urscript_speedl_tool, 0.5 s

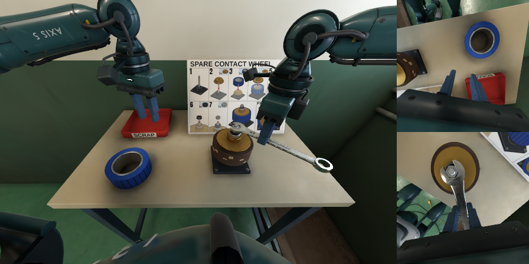R 170 227 252, 0 100 -1, 64 1 77, 20. L -139 203 314, 0 100 -1, -93 0 38, 34. Base. Head 8 40. Camera 383, 0 64 77, 100 0 0

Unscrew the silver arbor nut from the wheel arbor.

speedl(in_tool([0.007, 0.039, 0.000, 0.00, 0.01, -0.52]), a=5) # right
rq_move(254) # right
speedl(in_tool([0.000, 0.000, 0.000, 0.00, 0.00, 0.00]), a=5) # left
rq_move(177) # left
set_base([0.000, 0.000, 0.000])
set_head([0.00, 0.00])
